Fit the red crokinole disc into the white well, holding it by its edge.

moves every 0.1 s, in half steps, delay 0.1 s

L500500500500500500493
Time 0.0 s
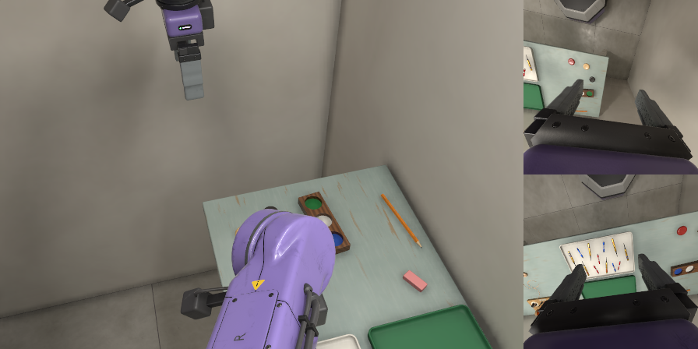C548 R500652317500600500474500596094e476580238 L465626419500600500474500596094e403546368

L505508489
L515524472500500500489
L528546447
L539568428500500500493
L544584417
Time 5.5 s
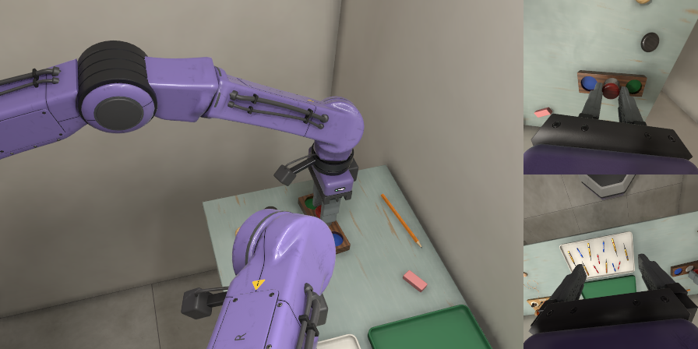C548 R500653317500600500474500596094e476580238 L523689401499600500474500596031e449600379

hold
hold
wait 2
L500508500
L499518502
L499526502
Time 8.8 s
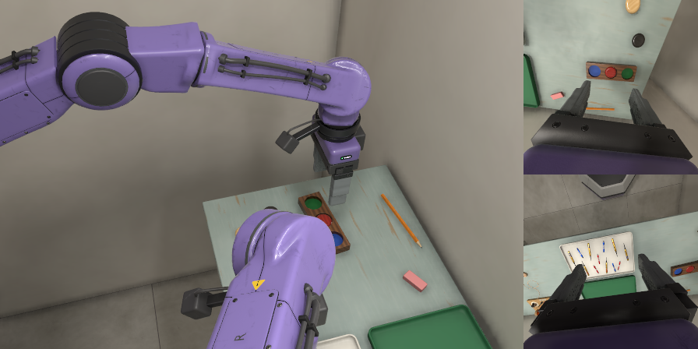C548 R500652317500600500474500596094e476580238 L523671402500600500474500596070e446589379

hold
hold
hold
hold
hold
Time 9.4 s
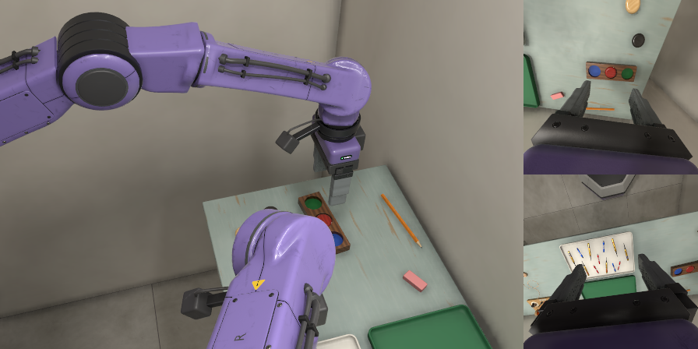C548 R500652317500600500474500596094e476580238 L523671402500600500474500596070e446590379

done
